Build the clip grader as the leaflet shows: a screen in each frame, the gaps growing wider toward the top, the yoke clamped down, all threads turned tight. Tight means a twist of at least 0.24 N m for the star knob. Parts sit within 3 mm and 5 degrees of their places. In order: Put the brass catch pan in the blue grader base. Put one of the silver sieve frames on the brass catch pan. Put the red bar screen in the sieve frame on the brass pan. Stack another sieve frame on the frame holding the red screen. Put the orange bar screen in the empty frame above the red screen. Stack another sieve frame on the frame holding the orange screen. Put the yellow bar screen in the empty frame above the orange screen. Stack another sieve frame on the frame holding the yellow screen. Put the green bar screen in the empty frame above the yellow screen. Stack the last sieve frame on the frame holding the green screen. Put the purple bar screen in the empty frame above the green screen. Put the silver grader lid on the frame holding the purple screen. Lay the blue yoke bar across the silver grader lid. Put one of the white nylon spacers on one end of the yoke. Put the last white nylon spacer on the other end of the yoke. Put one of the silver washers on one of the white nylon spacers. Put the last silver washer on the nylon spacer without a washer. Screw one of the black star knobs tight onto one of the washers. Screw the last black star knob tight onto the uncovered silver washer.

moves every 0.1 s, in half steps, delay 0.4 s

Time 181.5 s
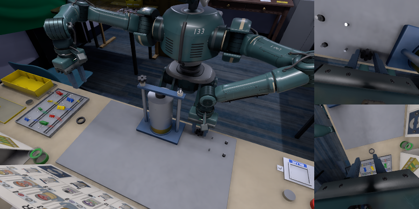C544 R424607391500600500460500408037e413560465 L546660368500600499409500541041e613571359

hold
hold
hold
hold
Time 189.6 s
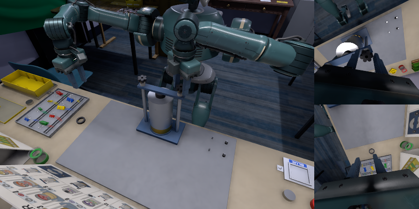C544 R424607391500600500460500408037e413560465 L521598370500600500557500418041e593562358

L500500500500384500500
L500500500499386502500
L500500500499386502500e505474512
L500498500500386500500
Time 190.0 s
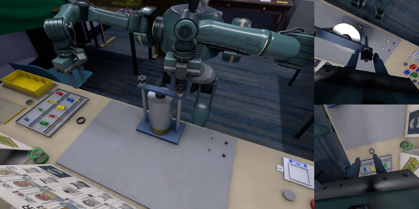C544 R424607391500600500460500408037e413560465 L521598370500600499599500485041e595557360

L502500501500388500500
L500500500500388500500e506474515
L500500500499388502500
L500500500499384502500
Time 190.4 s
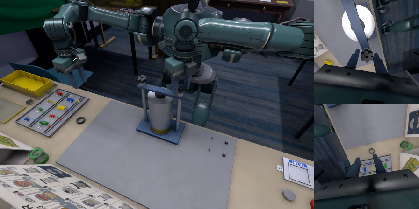C544 R424607391500600500460500408037e413560465 L521598370500600499577501564041e596551362

L500500500500386500500e502470517
L500500500500388500500
L500500500500386500500
L500500500500388500500e499470523
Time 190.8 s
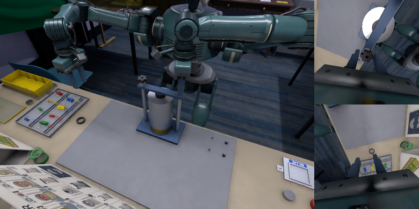C544 R424607391500600500460500409037e413560465 L521598370500600499505501600041e596546365

L500500500500388500500
L499498502500388500500
L499500502500386500500
L500500500500388500500e493466530
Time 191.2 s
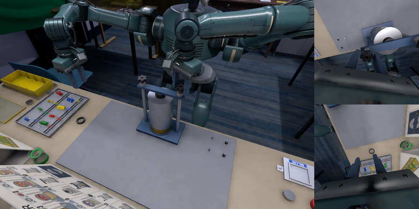C544 R424607391500600500460500408037e413560465 L521598370500600500429500570041e596540369

L500500500500386500500
L500498500498390499500
L500500500498400499500
L500500500500418500500
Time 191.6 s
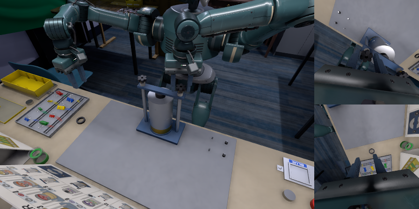C544 R424607391500600500460500408037e413560465 L521598370499600500400499496041e596534374

L500500500500452500500
L500500500500482500500
hold
L500500500500502500460
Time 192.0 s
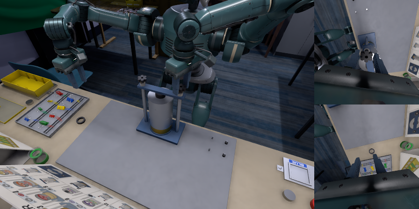C544 R424607391500600500460500408037e413560465 L521598370500600499431499428041e594527381

L500500500500502500500
hold
hold
hold
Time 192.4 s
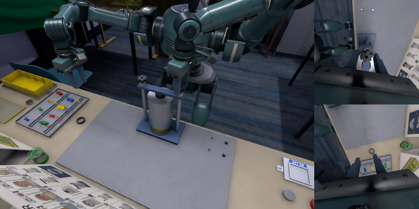C544 R424607391500600500460500408037e413560465 L521598370499600499443499418041e593525383

hold
L500500500500546500500
L500500500500592500500
L500500500500612500500e511530468
L500500500500612500500
L500500500500614500500
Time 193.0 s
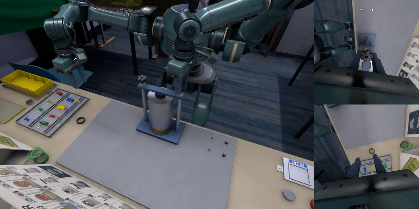C544 R424607391500600500460500408037e413560465 L521598370500600499442499419032e593525382

L498500499500612500500
L498500499500612500500e504530477
L498500499500614500500
L498500499500612500500
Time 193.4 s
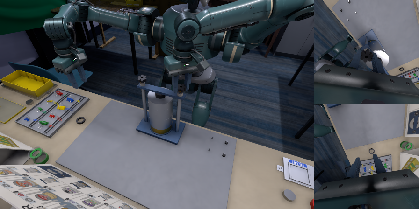C544 R424607391500600500460500408037e413560465 L521598370500600499402500479032e595531376

L498500499500614500500e501528480
L498500499500614500500
L498500499501614498500
L498500499501612498500e498526483
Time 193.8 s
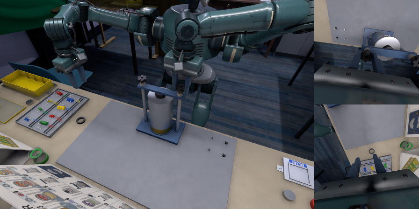C544 R424607391500600500460500408037e413560465 L521598370500600499418500557032e596538371

L498500499500612500500
L498500499500612500500
L498500499500614500500e496524486
L498500499500614500500
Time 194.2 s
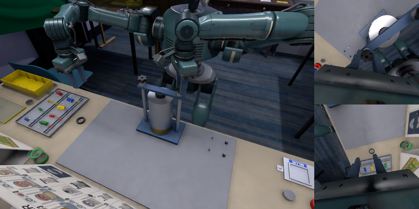C544 R424607391500600500460500408037e413560465 L521598370499600499478501597032e596545366

L498500499500612500500
L498500499500612500500e495522491
L498500499500614500500
L498500499500612500500
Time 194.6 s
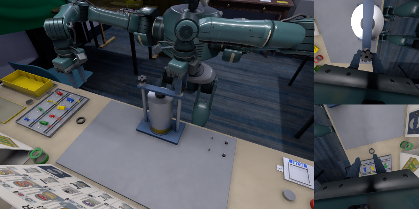C544 R424607391500600500460500408037e413560465 L521598370499600499565501576032e596550363

L498500499500614500500
L498500499498614499500e494518492
L498500499498610499500
L498500499498582499500
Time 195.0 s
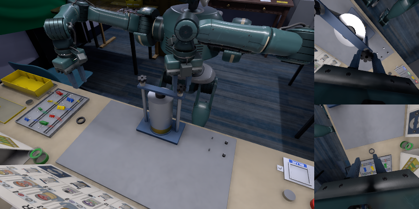C544 R424607391500600500460500409037e413560465 L521598370499600499600501504032e595555361

L500500497500552497510
L500500497498526499500
hold
L500500503
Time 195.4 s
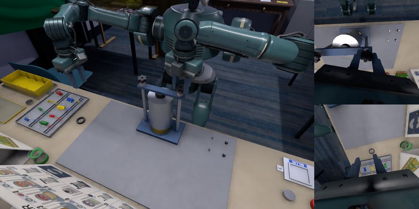C544 R424607391500600500460500408037e413560465 L521598370499600499571500429032e594560359

L500500503501492498500
L500500500500454500500e503486505
L500500500500412500500
L500500500500390500500
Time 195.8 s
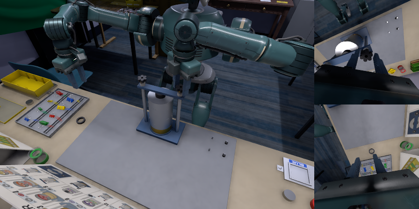C544 R424607391500600500460500408037e413560465 L521598370499600499552500414042e594562358

L500500500500386500500e506478508
L500500500499388502500
L500500500499386502500
L500500500502386501500e507476511
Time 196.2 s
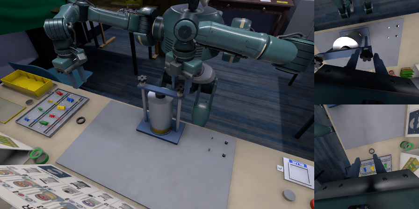C544 R424607391500600500460500409037e413560465 L521598370500600499576500435042e594559359

L500498500500386500500
L500498500499386502500
L500500500499388502500e504474514
L500500500500386500500
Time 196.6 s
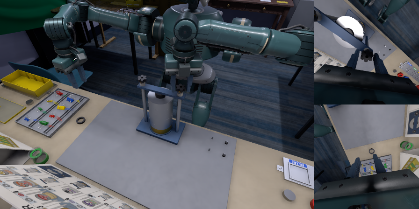C544 R424607391500600500460500408037e413560465 L521598370500600499599500512042e595555361

L499500502500386500500
L500500500500386500500e503472515
L502500501499386502500
L502500501499388502500
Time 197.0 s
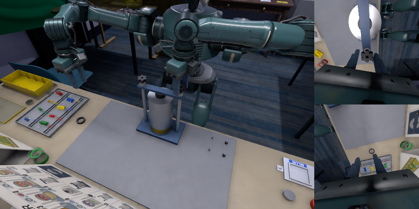C544 R424607391500600500460500408037e413560465 L521598370500600499558501582042e596550363

L500500500500388500500e499470520
L500500500500386500500
L500498500500386500500
L500500500500388500500
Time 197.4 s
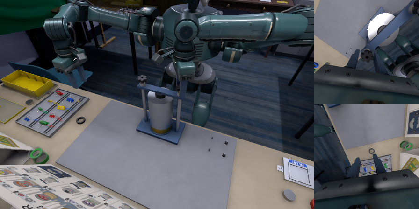C544 R424607391500600500460500408037e413560465 L521598370500600499478501597042e596544366

L500500500500388500500e495466527
L500500500500386500500
L499500502500388500500
L500500500500388500500
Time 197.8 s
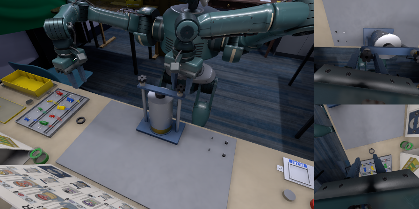C544 R424607391500600500460500408037e413560465 L521598370500600499419500558042e596538371

L500500500500390500500e489466535
L500500500500398500500
L500498500500416500500
L500498500500452500500
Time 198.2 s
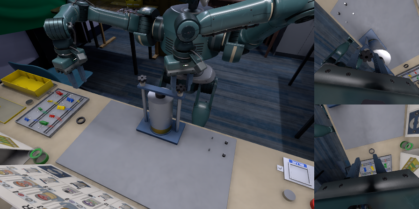C544 R424607391500600500460500408037e413560465 L521598370499600500405499469042e595531376

L500500500
hold
L500500500500500500460
L500500500500500500460
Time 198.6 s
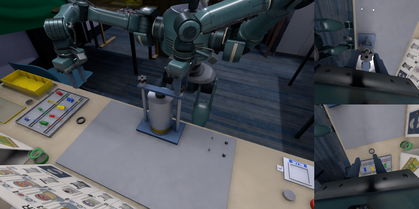C544 R424607391500600500460500408037e413560465 L521598370499600500449499414042e593525383

L500500500500500500460
L500500500
hold
hold
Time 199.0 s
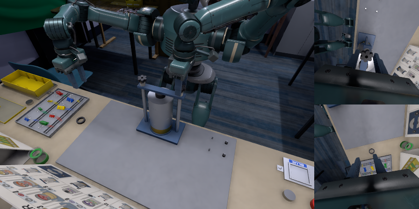C544 R424607391500600500460500408037e413560465 L521598370499600499456499410040e593524384

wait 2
L500500500500544500500
L500500500500588500500
L500500500500606500500
L500500500500608500500
L500500500500610500500e506530471
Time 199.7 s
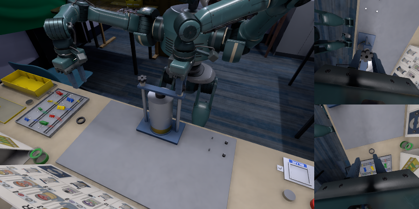C544 R424607391500600500460500408037e413560465 L521598370499600499456499410032e593524384

L500500500500610500500
L498500499500608500500
L498500499500608500500
L498500499500606500500e504526480
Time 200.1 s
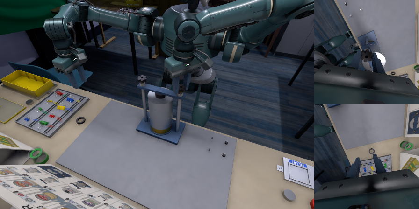C544 R424607391500600500460500408037e413560465 L521598370499600500408499460032e595531377

L498500499500608500500
L498500499500608500500
L498500499500610500500
L498500499500608500500e497524485
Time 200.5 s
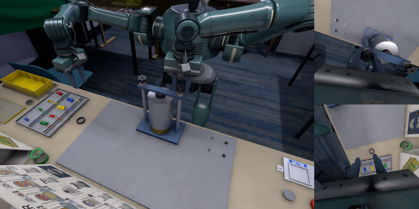C544 R424607391500600500460500408037e413560465 L521598370500600499407500538032e596537371

L498500499500608500500
L498500499500608500500
L498500499500608500500e497522487
L498500499500608500500
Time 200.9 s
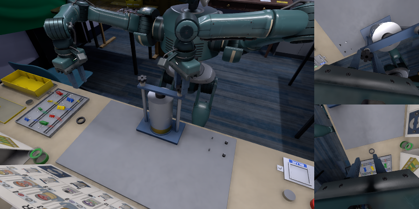C544 R424607391500600500460500408037e413560465 L521598370500600499453501588032e596543367

L498500499500608500500
L498500499501608498500
L498500499501608498500e495520491
L498500499500608500500
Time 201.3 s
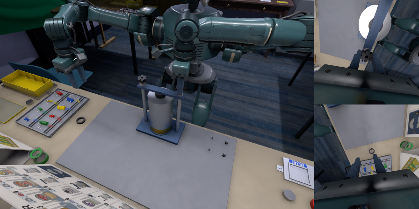C544 R424607391500600500460500408037e413560465 L521598370500600499530501595032e596549364

L498500499500610500500
L498500499500610500500
L498500499501606498500e495516493
L498500499500608497500
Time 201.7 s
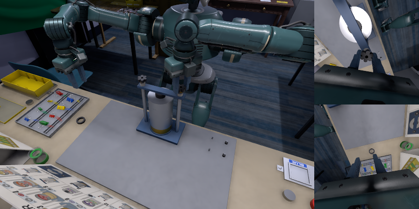C544 R424607391500600500460500408037e413560465 L521598370499600499589501546032e596554361

L498500499500602497500
L500500500500576497500
L501500498498544499510
L501500498498520499500
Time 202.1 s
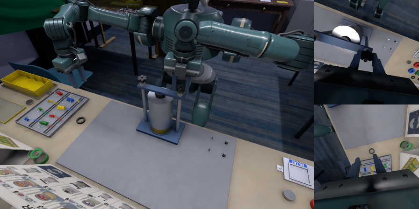C544 R424607391500600500460500408037e413560465 L521598370499600499595501468032e595559359

L500500500
hold
L499500502501492498500
L500500500500454500500
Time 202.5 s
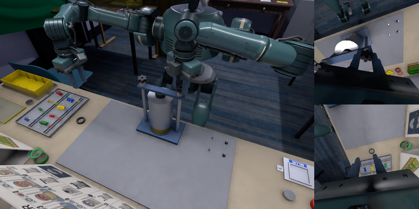C544 R424607391500600500460500408037e413560465 L521598370499600499556500417035e594562358

L500500500500412500500e506478508
L500500500500392500500
L500500500500388500500
L500500500499388502500
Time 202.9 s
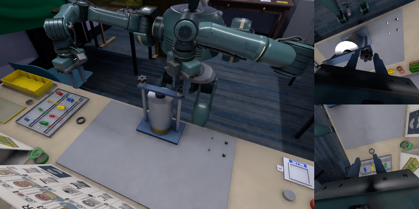C544 R424607391500600500460500408037e413560465 L521598370499600499555500417042e593562358

L500500500499388502500e507474511
L500500500500386500500
L500500500500384500500
L500500500500386500500e505474512
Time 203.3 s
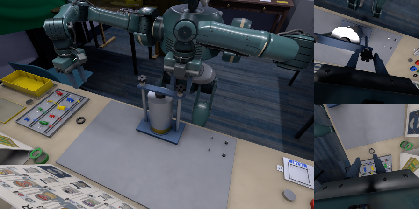C544 R424607391500600500460500408037e413560465 L521599370500600499596500474042e594558360

L502500501500388500500
L500498500499388502500
L500500500499386502500e503472515
L500500500500386500500
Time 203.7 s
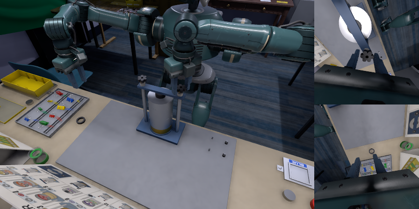C544 R424607391500600500460500408037e413560465 L521599370500600499584501554042e595553362

L499500502500388500500
L499500502500388500500
L500500500500388500500e501468521
L500500500500388500500
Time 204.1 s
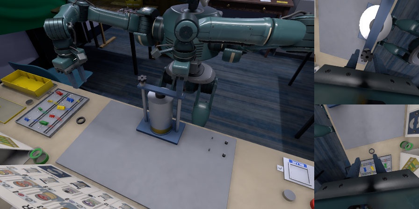C544 R424607391500600500460500408037e413560465 L521599370500600499517501598042e596547365

L500498500498388499500
L500500500498388499500
L500500500499386502500e498466527
L502500501499388502500
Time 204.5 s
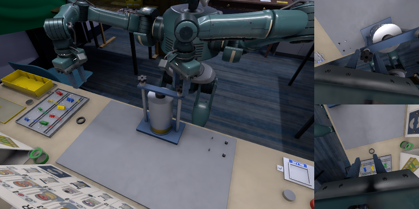C544 R424607391500600500460500408037e413560465 L521599370500600500439500579042e596541368

L502498501500388500500
L500500500500388500500
L498500499500388500500
L499500502500400500500e488468534
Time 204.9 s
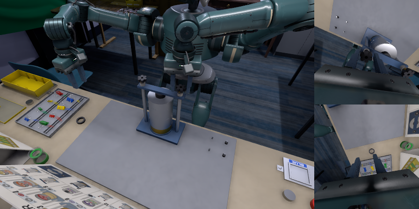C544 R424607391500600500460500408037e413560465 L520599370500600500400500509042e596535373

L500498500500416500500
L502500501501450498500
L500500500
L500500500500498500500
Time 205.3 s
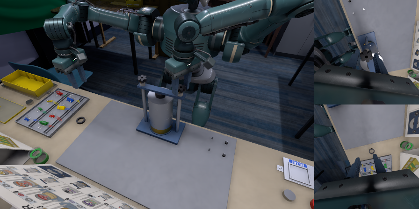C544 R424607391500600500460500408037e413560465 L521599370499600499420499440042e594528379

L500500500500500500460
L500500500500500500460
L500500500500502500463
hold
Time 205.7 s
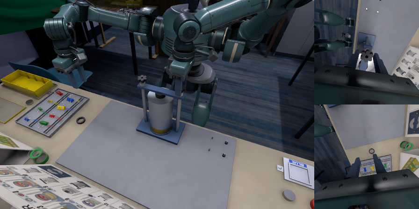C544 R424607391500600500460500408037e413560465 L521599370500600500458500409042e593525383

hold
hold
hold
hold
